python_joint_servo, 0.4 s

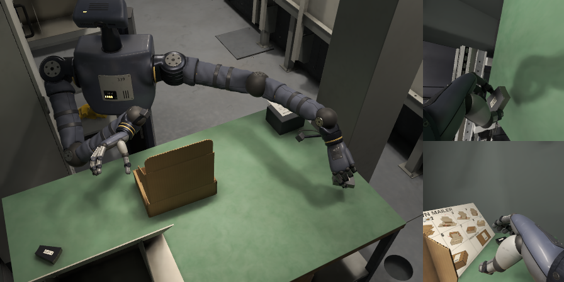R joints 49 -10 -62 108 -51 -115 97, 532 40 174, 87 10 -49, 36 -81 47, 83, tips 15 -2 124, 21 95 126, 4 96 126, -13 97 122, -27 94 107. L joints 74 76 -60 43 85 -52 -55, 521 804 74, 7 50 -87, -99 13 -1, 21, tips 15 -22 124, 15 -72 125, 6 -43 64, -10 -40 58, -21 -41 53. Torso joints 608. Base. Camera 1373 321 1150, -70 3 -71, 4 100 0
right.servo_j([0.848, -0.173, -1.075, 1.888, -0.895, -2.006, 1.687])
right.gripper.move(0.083)
right.move_thumb(0.015, -0.002, 0.124)
right.move_index(0.021, 0.095, 0.126)
right.move_middle(0.004, 0.096, 0.126)
right.move_ring(-0.013, 0.097, 0.122)
right.move_little(-0.027, 0.094, 0.107)
left.servo_j([1.300, 1.333, -1.039, 0.758, 1.480, -0.905, -0.964])
left.gripper.move(0.021)
left.move_thumb(0.015, -0.022, 0.124)
left.move_index(0.015, -0.072, 0.125)
left.move_middle(0.006, -0.043, 0.064)
left.move_ring(-0.010, -0.040, 0.058)
left.move_little(-0.021, -0.041, 0.053)
torso.move(0.608)
base.move(0.000, 0.000, 0.000)

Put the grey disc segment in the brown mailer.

right.servo_j([0.848, -0.171, -1.077, 1.898, -0.897, -2.011, 1.683])
right.move_little(-0.028, 0.097, 0.106)
left.servo_j([1.231, 1.459, -1.041, 0.996, 1.515, -0.901, -0.872])
left.gripper.move(0.007)
left.move_thumb(0.020, -0.066, 0.104)
left.move_index(0.023, -0.025, 0.102)
left.move_middle(0.006, -0.045, 0.062)
left.move_ring(-0.010, -0.042, 0.056)
left.move_little(-0.021, -0.041, 0.051)
